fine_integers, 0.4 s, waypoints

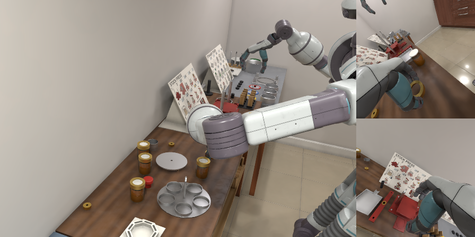R 481 -514 337, 0 0 -100, 100 -5 0, 80, tips 21 7 153, 34 108 154, 9 108 154. L 556 -38 47, 0 0 -100, 12 99 0, 50, tips 22 -22 153, 34 -92 155, 9 -93 154. Base. Camera 307 1305 862, 27 -86 -43, -94 -33 7
48111,-51399,33727,22786,21620,-29,8029,2148,731,15322,3354,10786,15450,919,10815,15437,55645,-3776,4704,1829,31334,60,4956,2164,-2219,15305,3393,-9171,15466,921,-9261,15420,0,0,0

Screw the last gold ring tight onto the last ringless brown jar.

48070,-51418,33702,22788,21621,-35,8027,2138,681,15322,3407,10839,15447,921,10804,15434,52343,-10367,12724,-2308,31300,82,3469,2348,-4790,14794,3207,-7824,15233,898,-8001,15100,7,12,1
